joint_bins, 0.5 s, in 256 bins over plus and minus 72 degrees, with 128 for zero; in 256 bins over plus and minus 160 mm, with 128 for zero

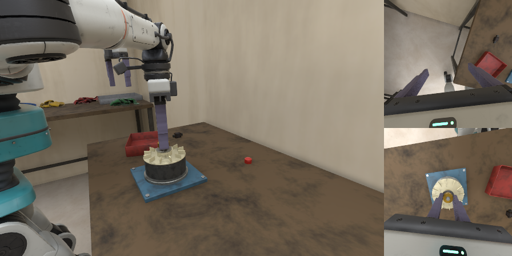R joints 69 98 -64 127 95 -92 -111, 298 -423 107, 0 0 -100, 64 77 0, 31. L joints 125 16 -113 76 125 -87 53, 500 80 239, 0 0 -100, 0 -100 0, 128. Torso joints 350. Base. Camera -35 -801 292, 74 61 -29, 63 -78 -5

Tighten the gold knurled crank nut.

123 129 133 128 129 129 234 1 128 128 128 128 128 128 128 255 128 128 128 128
